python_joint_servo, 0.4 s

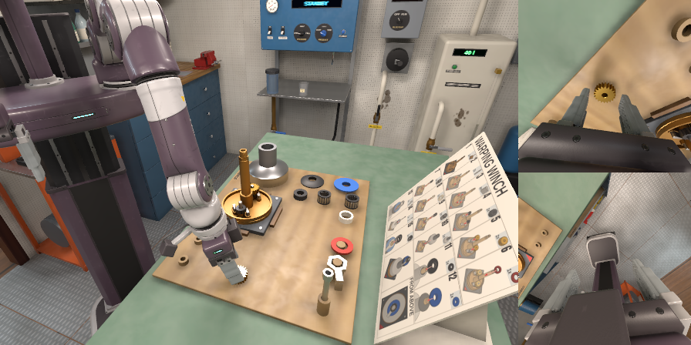R joints -23 12 18 120 0 29 23, 343 -68 292, 0 0 -100, 0 -100 0, 94. L joints 2 62 28 67 -38 23 108, 513 259 49, 7 25 -97, -96 28 0, 52. Torso joints 917. Base. Camera 910 112 548, -74 41 -53, 50 87 -3
right.servo_j([-0.404, 0.214, 0.316, 2.101, -0.001, 0.512, 0.405])
right.gripper.move(0.094)
left.servo_j([0.033, 1.074, 0.495, 1.170, -0.672, 0.402, 1.878])
left.gripper.move(0.052)
torso.move(0.917)
base.move(0.000, 0.000, 0.000)

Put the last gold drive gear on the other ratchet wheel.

right.servo_j([-0.404, 0.213, 0.316, 2.102, -0.001, 0.511, 0.405])
left.servo_j([0.035, 1.138, 0.496, 1.115, -0.686, 0.394, 1.893])
